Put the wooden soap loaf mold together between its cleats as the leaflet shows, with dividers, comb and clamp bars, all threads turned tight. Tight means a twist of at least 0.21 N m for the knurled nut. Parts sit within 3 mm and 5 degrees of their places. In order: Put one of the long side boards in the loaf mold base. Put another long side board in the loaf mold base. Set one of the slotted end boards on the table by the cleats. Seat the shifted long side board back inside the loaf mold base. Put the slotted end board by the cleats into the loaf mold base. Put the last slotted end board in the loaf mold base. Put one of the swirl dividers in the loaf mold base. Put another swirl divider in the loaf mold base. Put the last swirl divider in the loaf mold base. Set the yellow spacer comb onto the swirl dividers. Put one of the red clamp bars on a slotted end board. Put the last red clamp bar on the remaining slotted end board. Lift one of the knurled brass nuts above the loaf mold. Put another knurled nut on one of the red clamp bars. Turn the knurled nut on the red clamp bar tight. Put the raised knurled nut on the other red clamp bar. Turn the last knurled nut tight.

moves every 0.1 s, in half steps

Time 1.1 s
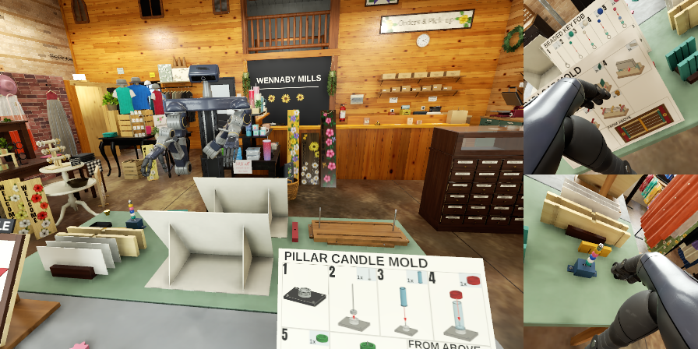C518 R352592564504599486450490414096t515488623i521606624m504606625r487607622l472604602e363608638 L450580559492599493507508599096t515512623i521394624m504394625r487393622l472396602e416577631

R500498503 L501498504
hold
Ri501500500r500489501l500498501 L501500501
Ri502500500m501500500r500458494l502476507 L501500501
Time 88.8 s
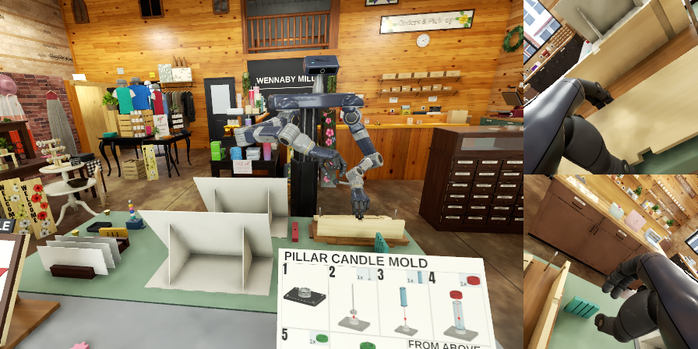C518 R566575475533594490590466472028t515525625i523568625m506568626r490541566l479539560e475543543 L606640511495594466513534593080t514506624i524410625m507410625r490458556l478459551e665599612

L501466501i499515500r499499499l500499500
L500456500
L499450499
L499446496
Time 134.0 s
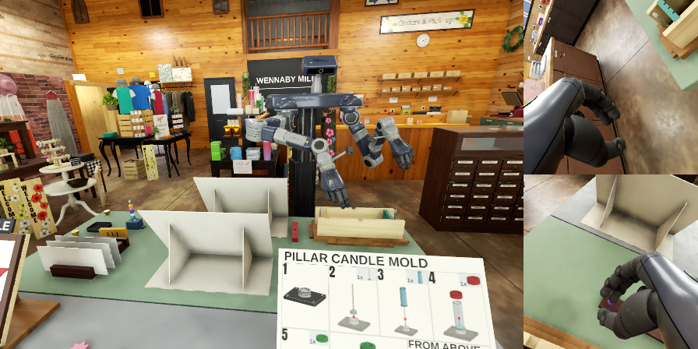C518 R571599461534594497487501401014t515532624i524561625m506561626r490540566l479539559e489535527 L669588541534594500499500600024t515473624i524433625m506434626r490460566l479461559e665597616

B494477500
B492473500
B491469500
B490464500
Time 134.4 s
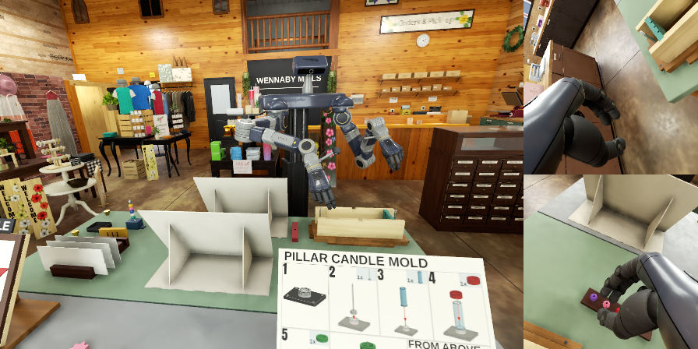C518 R559599461534594497487501401014t515532624i524561625m506561626r490540566l479539559e477535526 L658588541534594501499500600024t515473624i524433625m506434626r490460566l479461559e653597615

B489460499
B488457499
B487453500
B485449500
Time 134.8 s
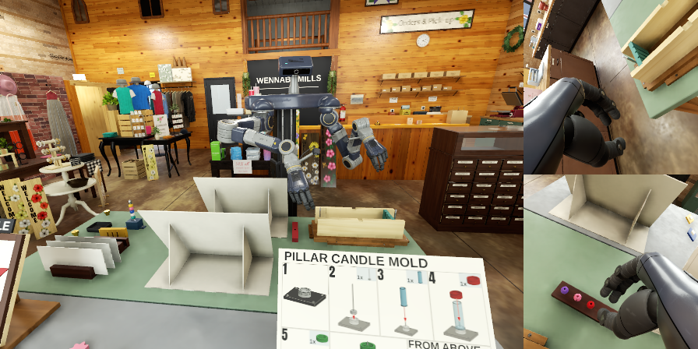C518 R537599460534594497487501401014t515532624i524561625m506561626r490540566l479539559e457535526 L635588540534594500499500600024t515473624i524433625m506434626r490460566l479461559e634597614

B484446499
B484444499
B484441500
B483438500
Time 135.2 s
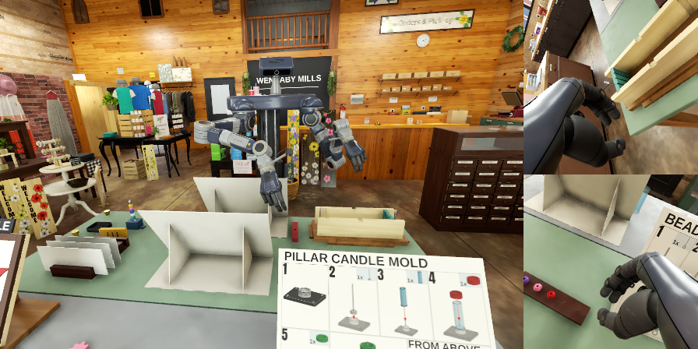C518 R510599459534594497487501401014t515532624i524561625m506561626r490540566l479539559e431535525 L609588539534594500499500600024t515473624i524434625m506434626r490460566l479461559e608597613

B482436500
B481435499
B481433499
B481432499
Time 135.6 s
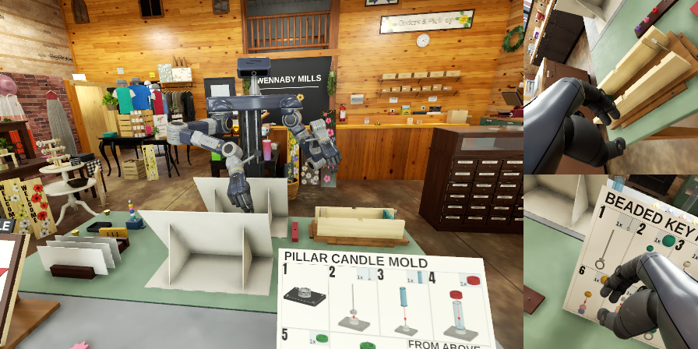C518 R479599458534594496487501401014t515532624i524561625m506561626r490540566l479539559e401535524 L578588538534594500499500600024t515473624i524433625m506434626r490460566l479461559e578597612

B481431500
B480430500
B480430500
B480430499
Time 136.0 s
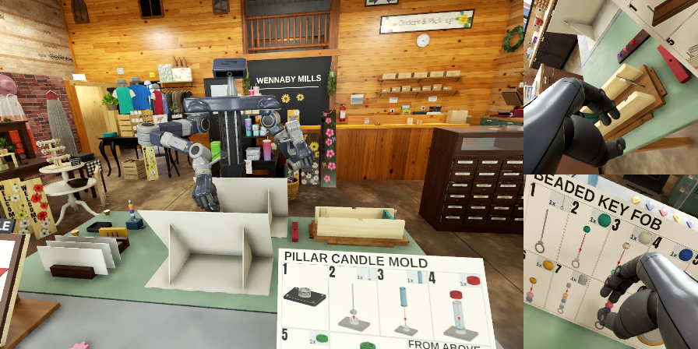C518 R447599457534594497487501401014t515532624i524561625m506561626r490540566l479539559e369535523 L546588537534594500500500600024t515473624i524433625m506434626r490460566l479461559e546597611

B481431499
B481431499
B481432500
B481434500
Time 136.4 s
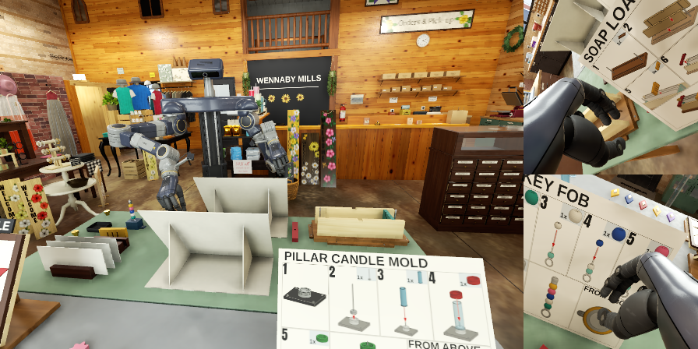C518 R415599456534594496487501401014t515532624i524561625m506561626r490540566l479539559e337535522 L514588535534594500500500600024t515473624i524433625m506434626r490460566l479461559e514597610

B481435500
B482437499
B483439499
B484442499
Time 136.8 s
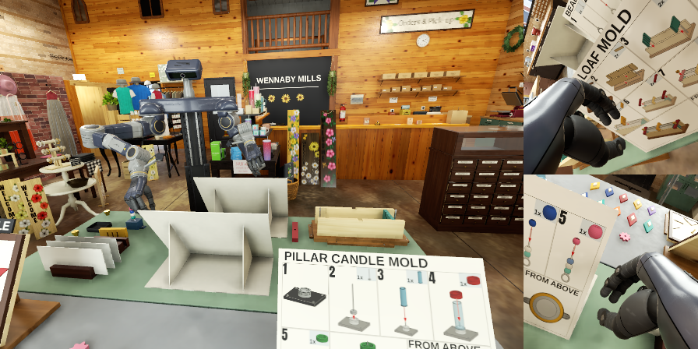C518 R386599456534594496486501401014t515532624i524561625m506561626r490540566l479539559e308535522 L485588535534594500500500600024t515473624i524433625m506434626r490460566l479461559e485597609

B484444500
B485448500
B486451500
B487454500
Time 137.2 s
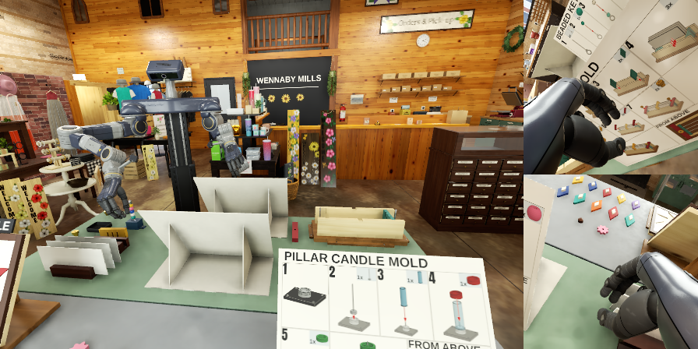C518 R362599455534594496486501401014t515532624i524561625m506561626r490540566l479539559e283535521 L462588534534594500500500600024t515473624i524433625m506434626r490460566l479461559e461597608

B488458500
B490462499
B491466499
B491470500
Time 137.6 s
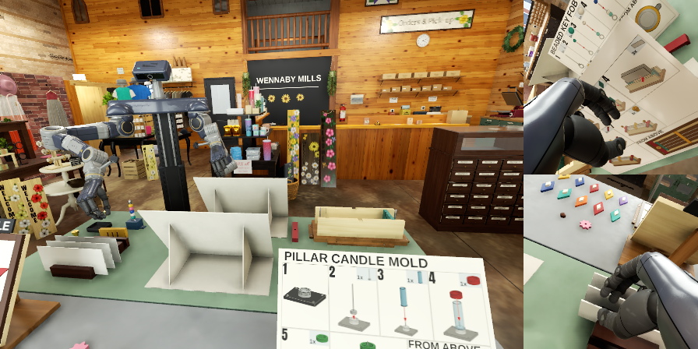C518 R345599454534594496486501401014t515532624i524561625m506561626r490540566l479539559e265535521 L444588533534594500500500600024t515473624i524433625m506434626r490460566l479461559e443597608

B492474500
B494478500
B496483500
B497488500
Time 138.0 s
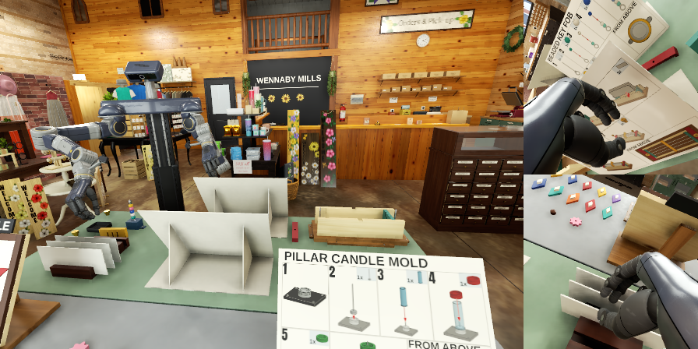C518 R336599454534594496486501401014t515532624i524561625m506561626r490540566l479539559e255535521 L435588533534594500500500600024t515473624i524433625m506434626r490460566l479461559e433597607

B498493500
hold
hold
hold
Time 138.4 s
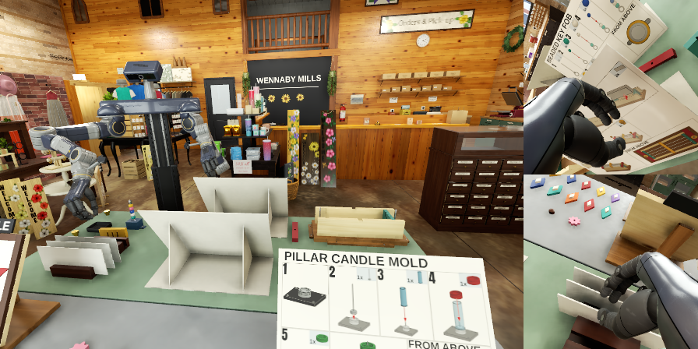C518 R335599454534594496486501401014t515532624i524561625m506561626r490540566l479539559e253535521 L435588533534594500500500600024t515473624i524433625m506434626r490460566l479461559e431597607

hold
hold
hold
L480506505
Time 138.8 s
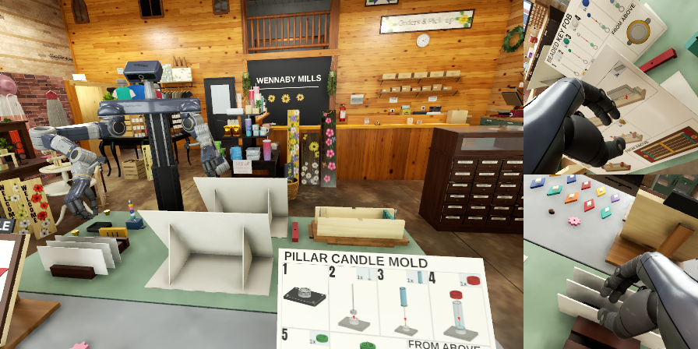C518 R335599454534594496486501401014t515532624i524561625m506561626r490540566l479539559e253535521 L434588533534594500500500600024t515473624i524434625m506434626r490460566l479461559e431597607

L460514510
L437524512
L420530511
L409534508
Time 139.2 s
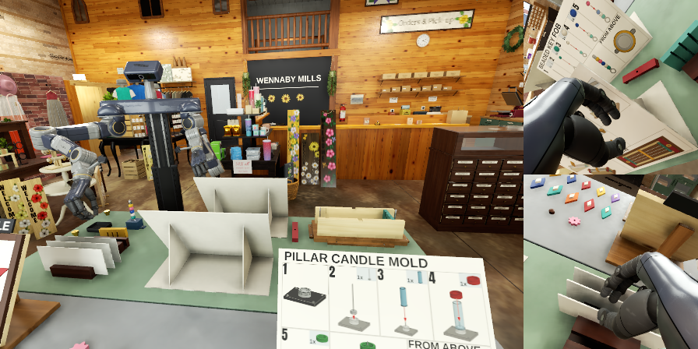C518 R335599454534594496486501401014t515532624i524561625m506561626r490540566l479539559e253535521 L419594535534594500500500600024t515473624i524433625m506434626r490460566l479461559e422601609

L408538501
L413542488500498500500e470510497
L417544475e491502481
L425544460500500500500
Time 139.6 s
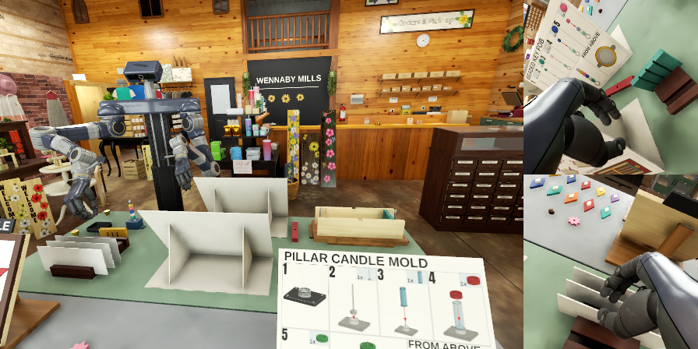C518 R335599454534594496486501401014t515532624i524561625m506561626r490540566l479539559e253535521 L400603531534594501499500600024t515473624i524434625m506434626r490460566l479461559e415604608

L436544445
L446540433
L455538425
L465536421
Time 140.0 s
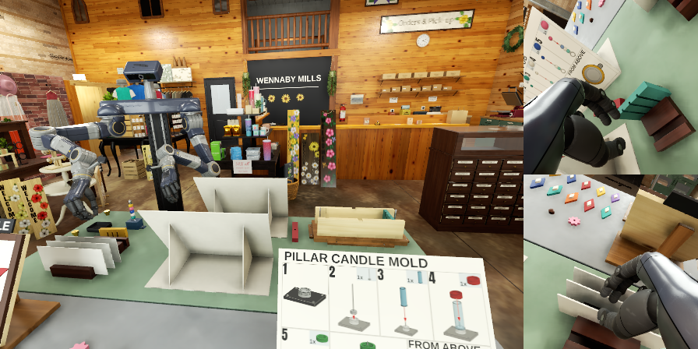C518 R335599454534594496486501401014t515532624i524561625m506561626r490540566l479539559e253535521 L389613515535594501499499600024t515473624i524434625m506434626r490460566l479461559e418600594

L472532422
L480524437
L488516454
L497508476
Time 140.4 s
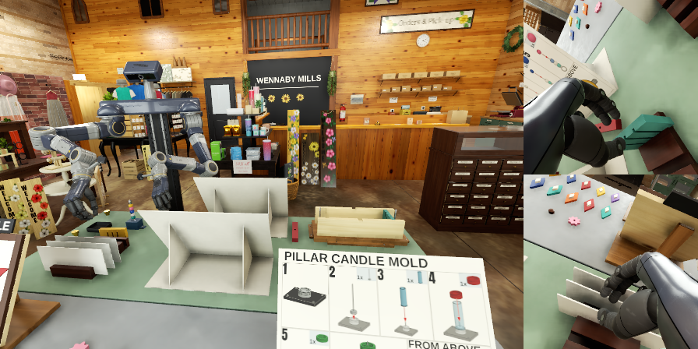C518 R335599454534594496486501401014t515532624i524561625m506561626r490540566l479539559e253535521 L384618502535594501499499600024t515473624i524434625m506434626r490460566l479461559e417596583

hold
hold
hold
hold
hold
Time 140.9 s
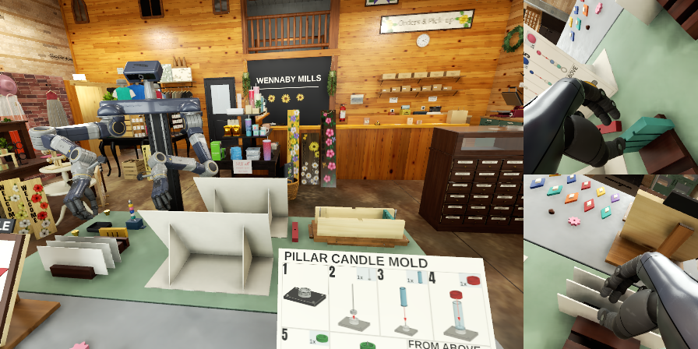C518 R335599454534594496486501401014t515532624i524561625m506561626r490540566l479539559e253535521 L384618502534594500499500600024t515473624i524434625m506434626r490460566l479461559e417596582

hold
L503500503
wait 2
L501498501
hold
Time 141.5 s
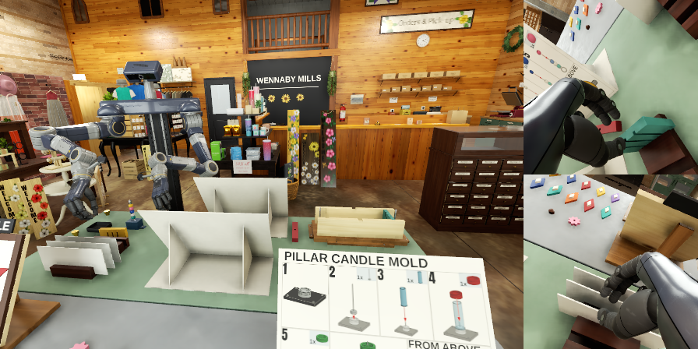C518 R335599454534594496486501401014t515532624i524561625m506561626r490540566l479539559e253535521 L385618502534594500499500600024t515473624i524434625m506434626r490460566l479461559e417596583

L501504501
L500514503e504500504
L501524504499500499500e504502510
L503532503
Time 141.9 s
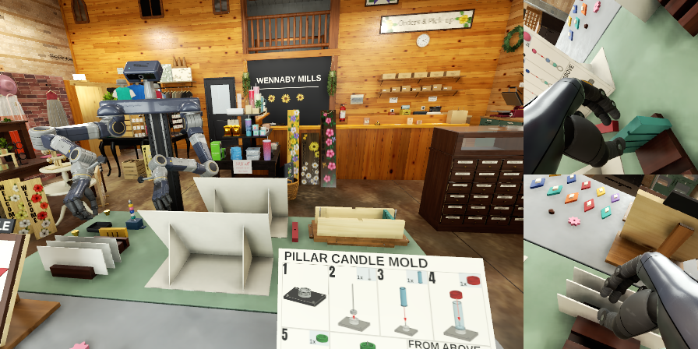C518 R335599454534594496486501401014t515532624i524561625m506561626r490540566l479539559e253535521 L385622502535594500499500600024t515473624i524434625m506434626r490460566l479461559e417596584

L500532503
L500530503
L501524501
L503518503
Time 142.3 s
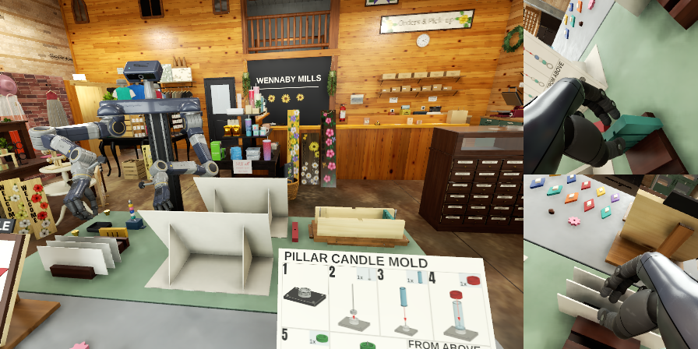C518 R335599454534594496486501401014t515532624i524561625m506561626r490540566l479539559e253535521 L385628502535594500499500600024t515473624i524434625m506434626r490460566l479461559e416598587

L501510504
hold
hold
Lt500496500i500504500m500505500
Lt500495500i500505500m500506500
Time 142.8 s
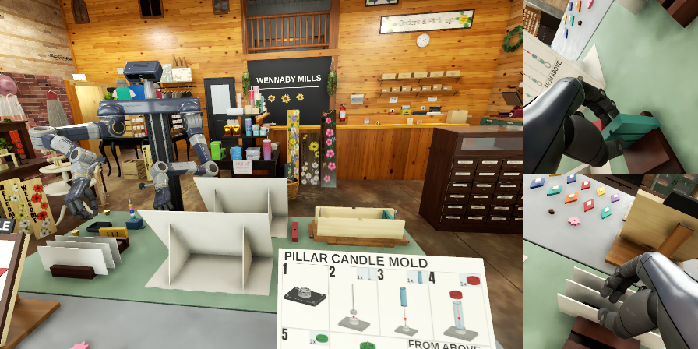C518 R335599454534594496486501401014t515532624i524561625m506561626r490540566l479539559e253535521 L385629502535594500499500600024t515473624i524434625m506434626r490460566l479461559e416598587

Li500505500m500506500
Lt500496500i500506500m500506500
Lt500496500i500505500m500506500
Lt500501500i500506500m500504499
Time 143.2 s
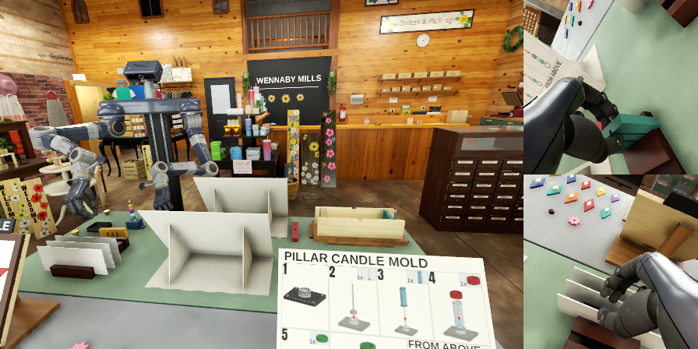C518 R335599454534594496486501401014t515532624i524561625m506561626r490540566l479539559e253535521 L385629502535594500499500600012t515468625i524441626m506441626r490460566l479461559e416598587

Lm500500499
Lt501494498i499502499m500503498
Lt501487496i499502498m500504498r500500497l500500498
Lt501487497m500505498
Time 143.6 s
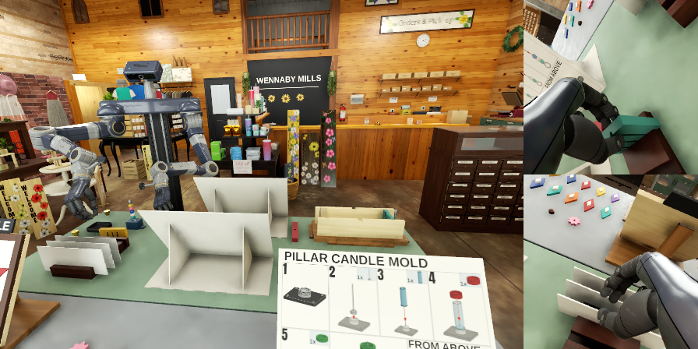C518 R335599454534594496486501401014t515532624i524561625m506561626r490540566l479539559e253535521 L385629502535594500499500600010t515468624i524442626m506443625r490460565l479461559e416598587

Lt501490498i499503499r500500497l501500497
Li499504499m499506498r500500497
Ll501499498
Lr500500497l500500498
hold
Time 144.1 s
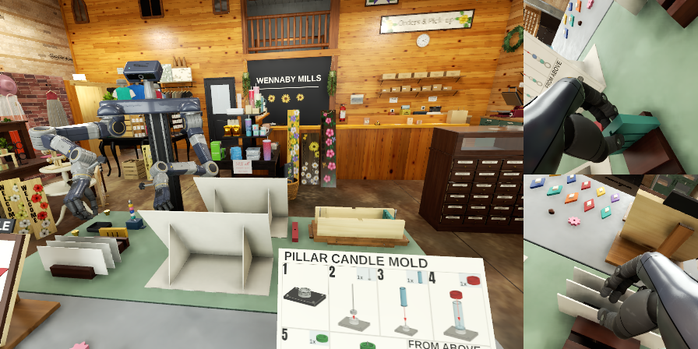C518 R335599454534594496486501401014t515532624i524561625m506561626r490540566l479539559e253535521 L385629502535594500499500600010t515467625i523442625m506443626r490460561l479460555e416598587

R500500500 L501496501r500499497l500500498
R493506490 L501480501
R484514477500498500500 L501460501500502500500
R473524459 L500442503500504500500t500491497r500499498l500499498
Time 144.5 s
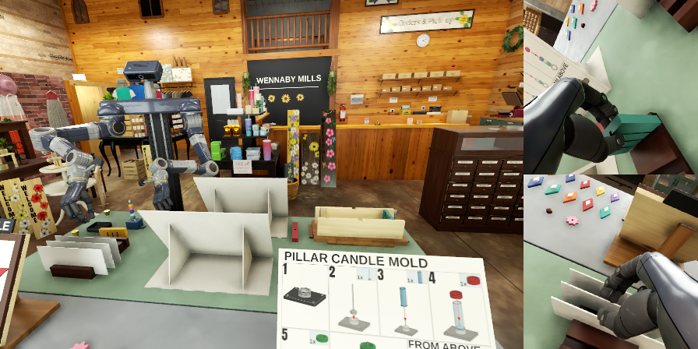C518 R332602450534594497487501401014t515532624i524561625m506561626r490540566l479539559e253536521 L385623502535594500500500600010t515467625i523442625m506443626r490459558l479460553e417597586

R464532446 L496432504500508500500
R460534442e513520493 L488432505500516500500e515480469
R461534443e517520492 L484436506500524500500r499499499l500499499
R471526454e517518492 L483442508501532499500
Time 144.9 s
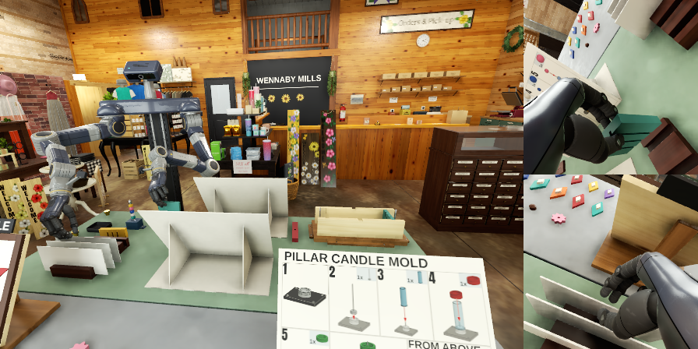C518 R324609437534594497487502401014t515532624i524561625m506561626r490540566l479539559e255541520 L382609502535594495515500599010t515467624i523442625m506443626r490458556l478459551e420594581

R479518468 L483444508501534499500
R489508485 L481446509500536500500
L481446509500536500500
L481446509500536500500
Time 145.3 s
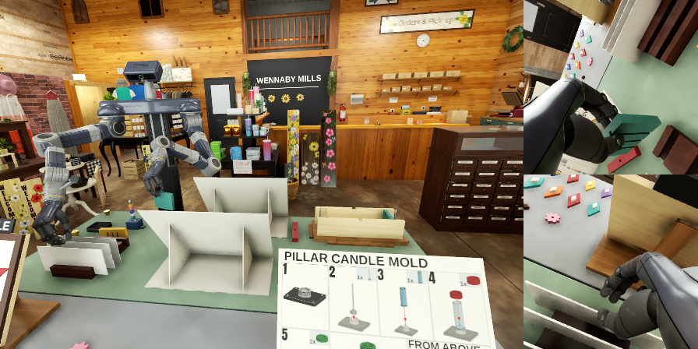C518 R322611433534594497487501401014t515532624i524561625m506561626r490540566l479539559e257543519 L377597503533593486541500591010t515467624i523442625m506443626r490457556l478458551e423590577

L478446509500536500500
L480448508500536500500
L480448508501536501500
L481446509501536501500
